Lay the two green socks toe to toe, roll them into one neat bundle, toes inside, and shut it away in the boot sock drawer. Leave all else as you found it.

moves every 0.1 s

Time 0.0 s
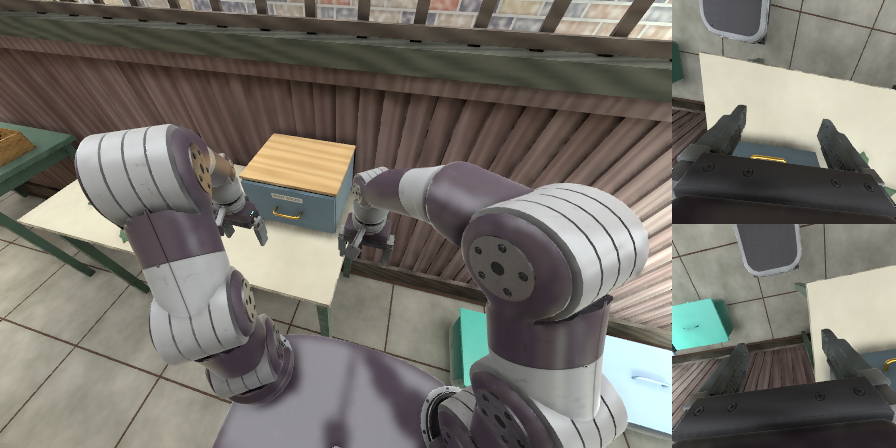C550 R519635330500600499403500526094e543542276 L438640348500600499403500525094e457541296

R501499499 L501499499
R501497499 L501496499
R501490499e500491500 L501490499e500491500
R501482498e500482500 L501482499e500482500
R500476498e500478499 L501476498e500478499
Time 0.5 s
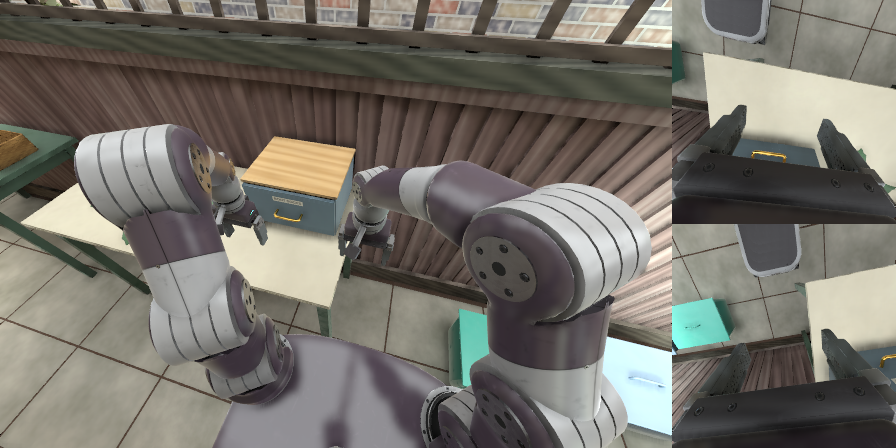C550 R519634330500600499403500526094e543542275 L438639348500600499403500525094e457541295

R500474499e501479498 L501474498e501478498
R501476499e501479499 L500476499e500479499
R501480499e500480500 L501479499e500480500
R501480499e500480500 L501479499e500480500
R501482499e500480501 L501483498e500481501
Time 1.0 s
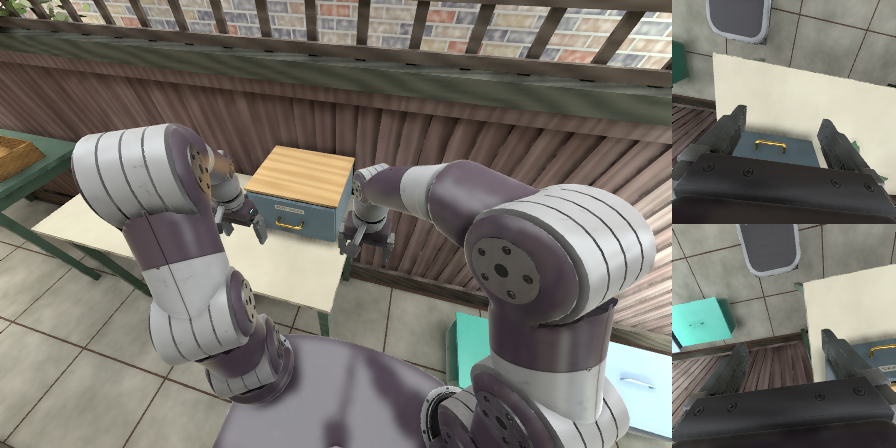C550 R519633330500600499403500526094e543543275 L438638348500600499403500525094e457542295

R501488499e499483503 L501488498e499484503
L501495499
hold
hold
hold
R501499498
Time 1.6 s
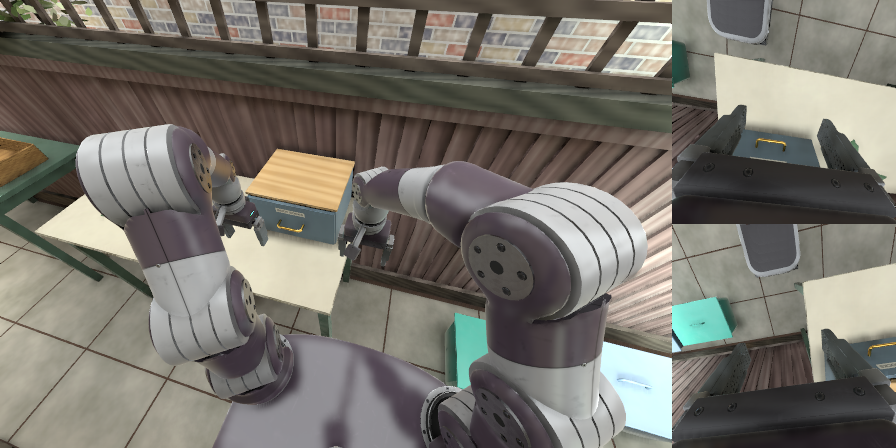C550 R519635330500600499403500526094e543542276 L438640348500600499403500525094e457541296

B500501500
B500504499
L500499499 B499510497
B498515495
B498520493
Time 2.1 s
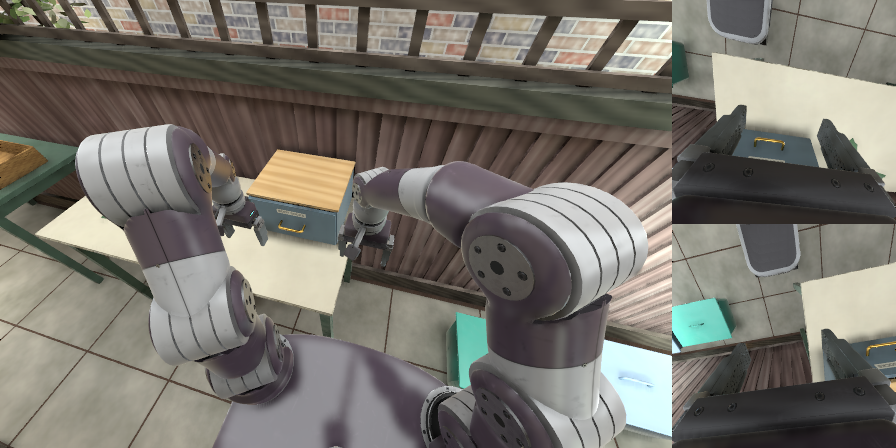C550 R518635330500600499403500526094e542542276 L438640348500600499403500525094e455541296

B498526492
B498531491
B497535489
B497540488
B496545486
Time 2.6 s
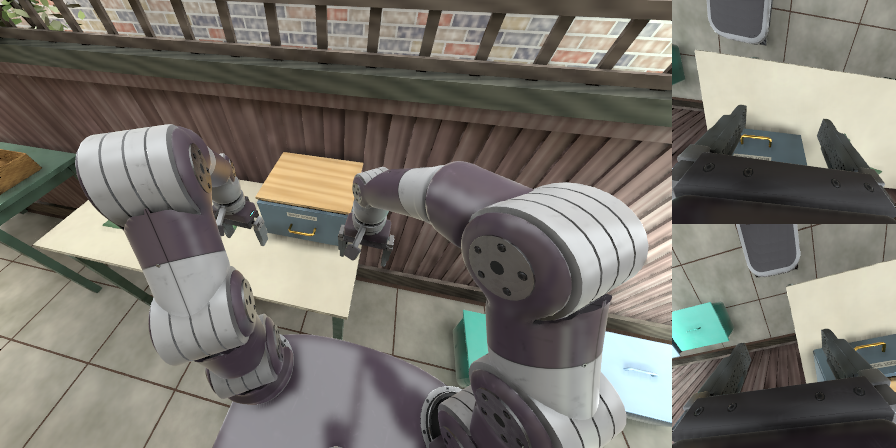C550 R519635330500600499403500526094e542542276 L438640348500600499403500525094e456541296

B496548485
B496552484
B496556483
B495559482
B495562481
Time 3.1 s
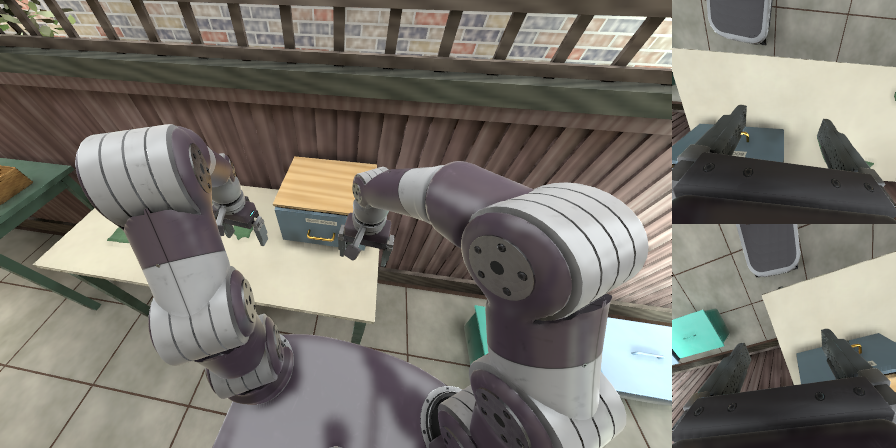C550 R519635330500600499403500526094e542542276 L438640348500600499403500525094e456541296

B495564480
B495565480
B495567480
B495569479
B495569478
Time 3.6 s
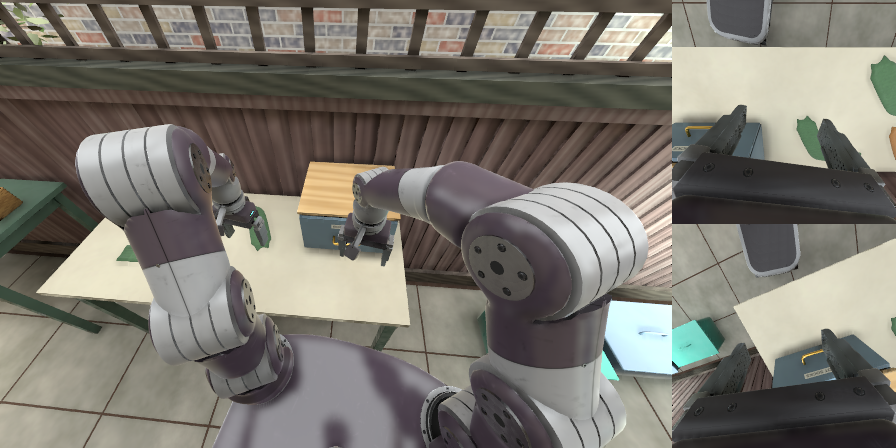C550 R519635330500600499403500526094e539542276 L438640348500600499403500525094e453541297

B495569478
B495569479
B495569479
B495568479
B495568479
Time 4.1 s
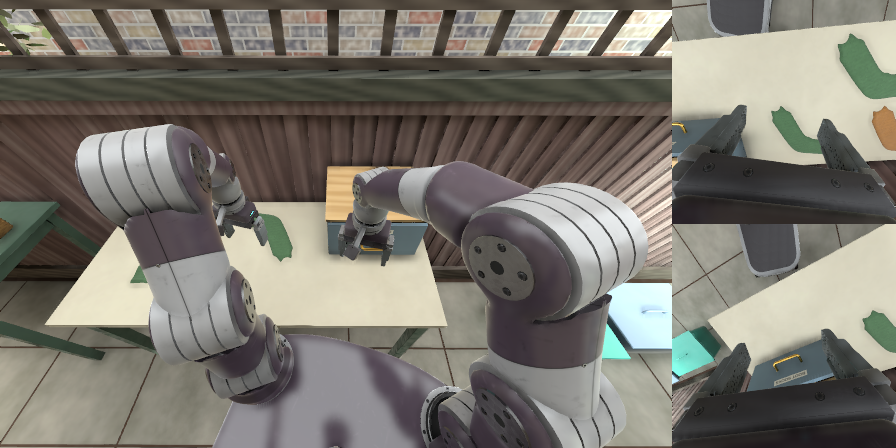C550 R519635330500600499403500526094e543542276 L438640348500600499403500525094e456541296

B495565480
B495563480
B496560481
B496559482
B496555484
